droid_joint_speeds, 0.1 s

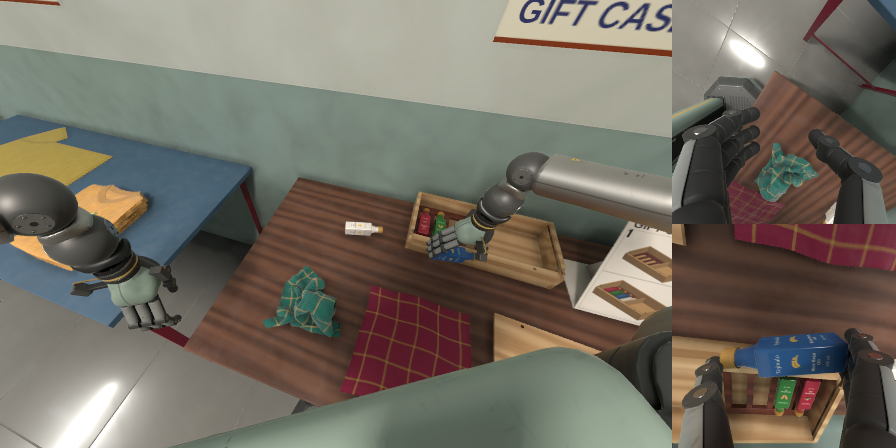R joints 88 78 -105 105 -69 -5 44, 449 -454 923, 7 4 -100, 31 95 6, 126, tips 0 -80 143, 23 75 147, 0 76 146, -23 73 147. L joints 123 58 -131 128 -70 6 -26, 410 301 1015, -1 0 -100, 100 -1 -1, 56, tips 0 38 145, 23 -36 146, 0 -36 146, -23 -36 146. Torso joints 812. Base. Head -12 50. Camera 130 -17 1534, 63 -13 -77, -21 -98 0

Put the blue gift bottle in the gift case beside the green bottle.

[0.01, -0.16, 0.01, -0.56, 0.06, 0.25, -1.42, 0.03, 0.000, 0.000, 0.000, 0.000, 0.000, 0.000, 0.000, 0.000, 0.000, 0.000, 0.000, 0.000, 0.00, 0.00, 0.00, 0.00, 0.00, 0.00, -0.01, 0.56, 0.000, 0.000, 0.000, 0.000, 0.000, 0.000, 0.000, 0.000, 0.000, 0.000, 0.000, 0.000, 0.000, 0.000, 0.000, 0.00, 0.00, 0.00]
